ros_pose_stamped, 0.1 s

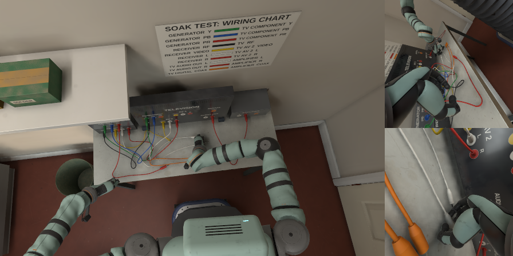R 490 -23 0, 7 -40 -91, 99 15 1, 8, tips 15 24 90, 15 55 91, 5 36 62. L 340 400 124, 39 12 -91, -30 95 0, 9, tips 14 -24 91, 15 -55 92, 5 -36 62. Base. Camera 226 63 1218, 28 -3 -96, -11 -99 0
right_pose: {position: {x: 0.4899, y: -0.0234, z: -0.0002}, orientation: {x: 0.639, y: 0.740, z: -0.133, w: 0.160}}
right_gripper: {position: 0.0084}
right_thumb: {thumb_x: 0.0148, thumb_y: 0.0244, thumb_z: 0.0902}
right_index: {index_x: 0.0146, index_y: 0.0547, index_z: 0.0914}
right_middle: {middle_x: 0.0054, middle_y: 0.0361, middle_z: 0.0622}
left_pose: {position: {x: 0.3396, y: 0.3999, z: 0.1236}, orientation: {x: -0.150, y: 0.967, z: 0.031, w: 0.204}}
left_gripper: {position: 0.0085}
left_thumb: {thumb_x: 0.0143, thumb_y: -0.0243, thumb_z: 0.0909}
left_index: {index_x: 0.0148, index_y: -0.0546, index_z: 0.0917}
left_middle: {middle_x: 0.0050, middle_y: -0.0363, middle_z: 0.0622}
base: {forward: 0.0000, left: 0.0000, turn_left: 0.000}

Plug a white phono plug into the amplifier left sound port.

right_pose: {position: {x: 0.4893, y: -0.0234, z: -0.0015}, orientation: {x: 0.639, y: 0.740, z: -0.134, w: 0.159}}
right_gripper: {position: 0.0065}
right_thumb: {thumb_x: 0.0148, thumb_y: 0.0264, thumb_z: 0.0902}
right_index: {index_x: 0.0146, index_y: 0.0517, index_z: 0.0914}
right_middle: {middle_x: 0.0054, middle_y: 0.0361, middle_z: 0.0623}
left_pose: {position: {x: 0.3397, y: 0.4000, z: 0.1235}, orientation: {x: -0.150, y: 0.967, z: 0.031, w: 0.204}}
left_gripper: {position: 0.0086}
left_thumb: {thumb_x: 0.0143, thumb_y: -0.0242, thumb_z: 0.0909}
left_index: {index_x: 0.0148, index_y: -0.0547, index_z: 0.0918}
left_middle: {middle_x: 0.0050, middle_y: -0.0363, middle_z: 0.0624}
base: {forward: 0.0000, left: 0.0002, turn_left: 0.000}
